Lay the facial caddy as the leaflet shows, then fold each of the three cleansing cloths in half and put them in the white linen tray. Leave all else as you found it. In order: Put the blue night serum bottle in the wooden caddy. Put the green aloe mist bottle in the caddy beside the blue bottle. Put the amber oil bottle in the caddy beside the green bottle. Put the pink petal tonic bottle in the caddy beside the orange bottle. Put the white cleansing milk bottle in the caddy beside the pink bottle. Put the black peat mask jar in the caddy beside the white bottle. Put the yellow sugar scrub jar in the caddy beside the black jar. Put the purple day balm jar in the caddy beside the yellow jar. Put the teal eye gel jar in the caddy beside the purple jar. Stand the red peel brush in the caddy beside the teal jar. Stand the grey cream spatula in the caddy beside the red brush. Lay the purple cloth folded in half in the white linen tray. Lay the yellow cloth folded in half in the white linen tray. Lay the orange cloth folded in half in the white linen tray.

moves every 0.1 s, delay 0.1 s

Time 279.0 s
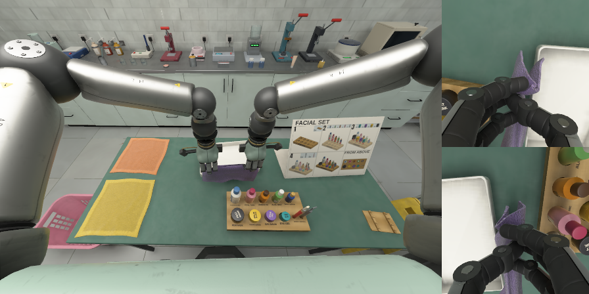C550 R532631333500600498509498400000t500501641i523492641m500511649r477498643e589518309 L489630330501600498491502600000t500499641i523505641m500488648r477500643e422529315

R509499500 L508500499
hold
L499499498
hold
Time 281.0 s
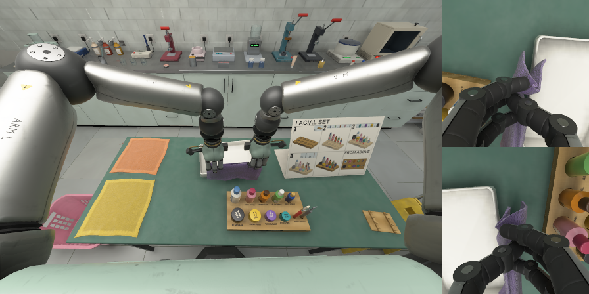C550 R535633337500600498510498401000t500501641i523492641m500511649r477498643e591521309 L493632334501600498490502599000t500499641i523506641m500489648r477501644e427531317

R498508515 L497509514
R498508515e493516508 L497509515
R498509515e495518508 L497508515
R498509515e493514507 L497508515
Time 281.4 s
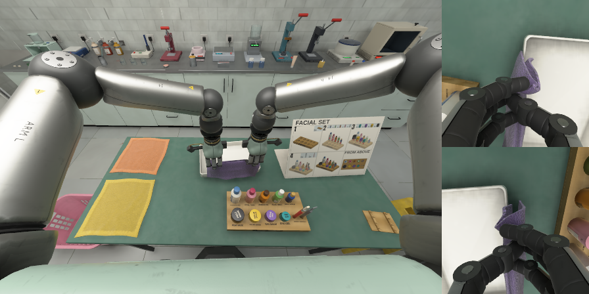C550 R535637344500600498510498401000t500501641i523492641m500511649r477498643e589526312 L492636340501600498490502599000t500499641i523506641m500489648r477501644e428534317

R498508515 L497508515
R498508515 L497508515
R498507516 L497508515e510505502
R498507516 L497508515
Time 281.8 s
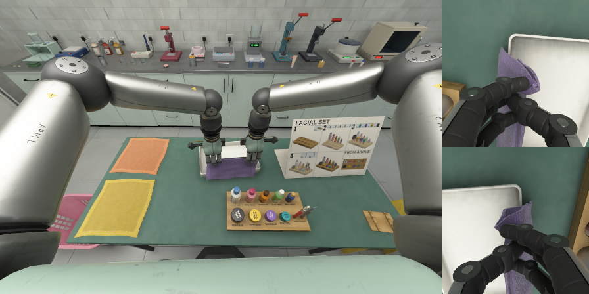C550 R534641351500600498510498401000t500501641i523492641m500511649r477498643e586530314 L492640347501600498490502599000t500499641i523506641m500489648r477501644e430536318

R498508516 L497507515
R498508515 L497508515
R498508515 L497508516
R499508515 L497509515
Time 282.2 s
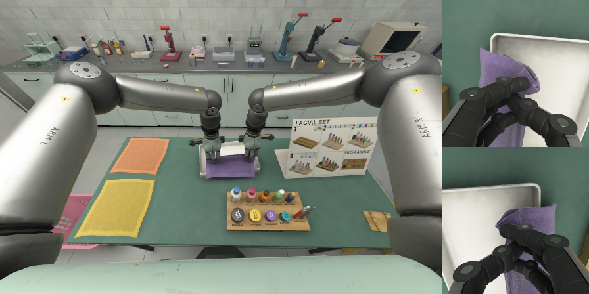C550 R533645358500600498510498401000t500501641i523492641m500511649r477498643e581534316 L491644354501600498490502599000t500499641i523506641m500489648r477501644e434538319

R498509515e488517506 L497509515
R498509514e488520506 L497509514
R499509514 L498509514
R499509514 L497510514
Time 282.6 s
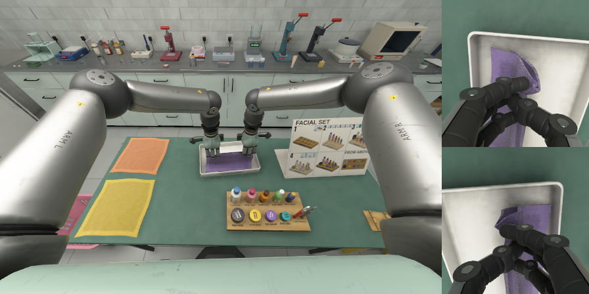C550 R533649364500600498510498401000t500501641i523492641m500511649r477498643e577539318 L490648361501600498490502599000t500499641i523506641m500489648r477501644e438542319

R498510513 L497510514
R498510514 L497510514
R498511513 L497510513
R499511513 L498511512
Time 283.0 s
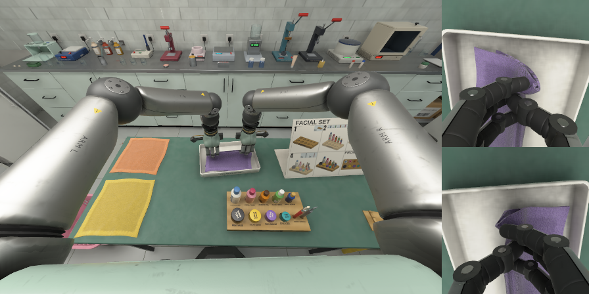C550 R532654371500600498510498401000t500501641i523492641m500511649r477498643e571544320 L490653367501600498490502599000t500499641i523506641m500489648r477501644e442546320

R499511512e484518503 L497512512
R499511511e485521502 L497511511
R499511509 L498511510
R499510508 L498510509
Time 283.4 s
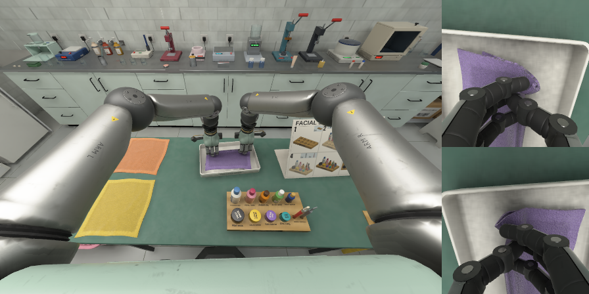C550 R531660377500600498510498401000t500500641i523492641m500511649r477498643e566551321 L489659373501600498490502599000t500499641i523506641m500489648r477501644e448552319

R499507507 L498508507
R499506504 L498506504
R500503502 L498504502i500502499e508513498
L499501500e506511498
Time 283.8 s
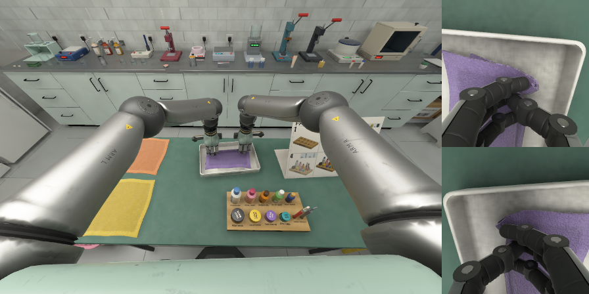C550 R531664380500600498510498401000t500500641i523492641m500511648r477498643e561555321 L489663376501600498490502599000t500499641i523506641m500489648r477501644e452557318

R500500499
hold
Lr500507497
hold
R501497498 L499497498
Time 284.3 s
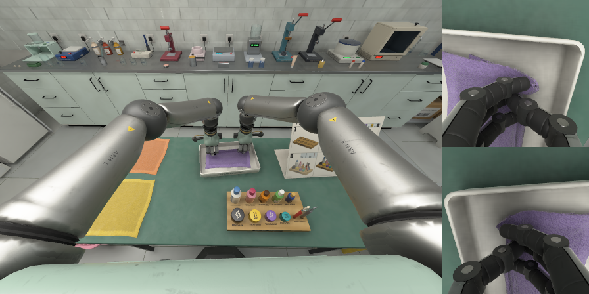C550 R531664381500600498510498401000t500500641i523492641m500511648r477498643e560556321 L489663377501600498490502599000t500499641i523506641m500488648r477501644e453558318

R501493497 L499493497
R501488497 L499487496t500483489
R501483496 L499483495
R501478495t500516490 L499479495t500485490m500520491
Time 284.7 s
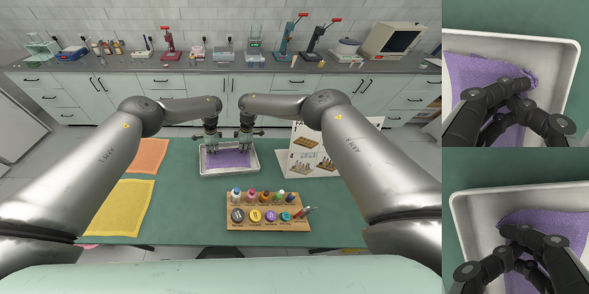C550 R531661380500600498510498401000t500501641i523492641m500511649r477496643e562554321 L489659376501600498490502599000t500496640i523507641m500489648r477505642e451556319

R499476494m500480491 L500476494t500487492
R499473494i500499500m500478491 L500473494m500522491
R500471493 L499471493t500496499i500496503m500517494r500496503
R500469493t500504498i500504502m500483493r500504502 L500469492t500499499i500494503m500516494r500494503
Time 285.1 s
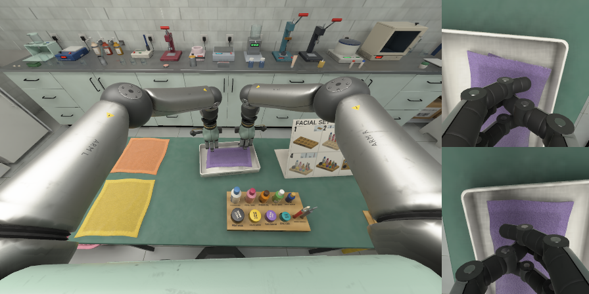C550 R531650378500600499510499401000t500505639i523492641m500512649r477492640e566547321 L489649375501600499490502599000t500495640i523507641m500487649r477508641e447549319

R501470491t500501500i500506503m500485494r500506503 L500470491t500505502i500492504m500512496r500492504
R501482493t500500501i500506503m500486495r500506504 L500482493t500508504i500492504m500509497r500492504
Ri500504502 Lt500501501i500497502m500511496r500497502
Rt500497501i500505502m500490496r500504502 Lt500500499m500510496
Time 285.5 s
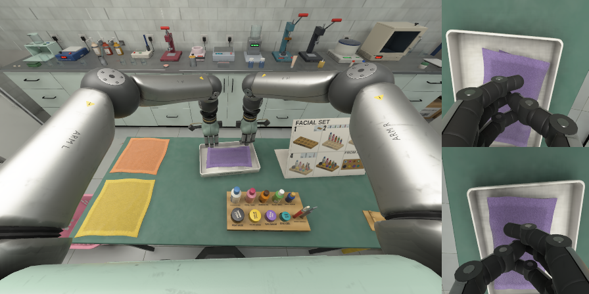C550 R532640376500600499510499401000t500502641i523497644m500512649r477498644e571539320 L489639372501600499490501599000t500501642i523499645m500489649r477499646e443541319

R500500499t500493502i500505502m500492497r500505502 L499500499t500503501i500499500m500507497r500499500
Rt500493502i500505502m500493497r500505502 Lt500505502i500498501m500506498r500498501
R500498498i500502501r500503501 Lr500498500
Rt500498501r500501500 L500498498t500503501i500499500m500506497r500499500
